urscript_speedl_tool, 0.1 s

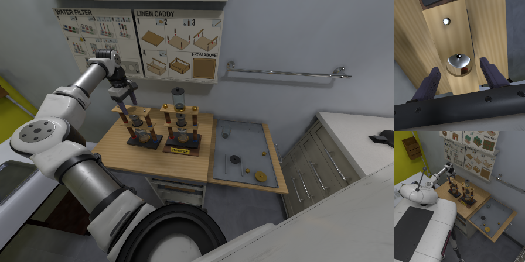R -335 401 539, 0 100 0, -22 0 -98, 73. Base. Head -21 47. Camera 672, 0 73 68, 100 0 0

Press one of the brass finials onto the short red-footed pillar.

speedl(in_tool([0.095, 0.039, -0.057, 0.00, 0.00, 0.00]), a=5)
rq_move(86)
set_base([0.000, 0.000, 0.00])
set_head([0.00, 0.00])
